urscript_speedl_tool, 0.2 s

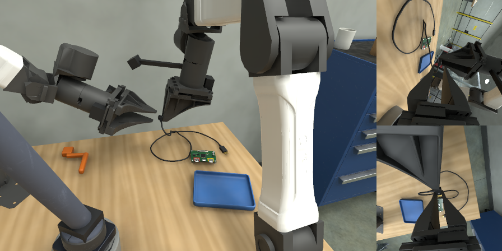R -37 307 540, -16 99 -4, -18 1 98, 13. L -72 303 534, 94 35 -6, 35 -93 8, 23. Camera 421, 3 52 85, 100 -6 0

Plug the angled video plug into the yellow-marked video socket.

speedl(in_tool([0.006, -0.002, 0.005, 0.00, -0.06, 0.00]), a=5) # right
rq_move(246) # right
speedl(in_tool([0.000, 0.003, 0.000, 0.00, 0.00, 0.08]), a=5) # left
rq_move(178) # left
